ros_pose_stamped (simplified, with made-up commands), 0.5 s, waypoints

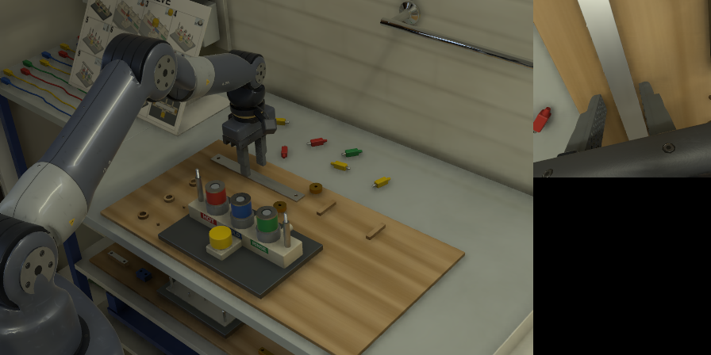R 659 250 801, 1 1 -100, -99 -15 -1, 37. Base. Camera -160 -925 1768, 48 66 -57, 78 -62 -7
pose: {position: {x: 0.6591, y: 0.2496, z: 0.8007}, orientation: {x: -0.759, y: 0.651, z: 0.000, w: 0.005}}
gripper: {position: 0.0371}
base: {forward: 0.0000, left: 0.0000, turn_left: 0.000}

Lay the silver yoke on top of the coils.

pose: {position: {x: 0.6588, y: 0.2453, z: 0.7807}, orientation: {x: -0.756, y: 0.655, z: 0.000, w: 0.003}}
base: {forward: 0.0002, left: 0.0000, turn_left: 0.000}
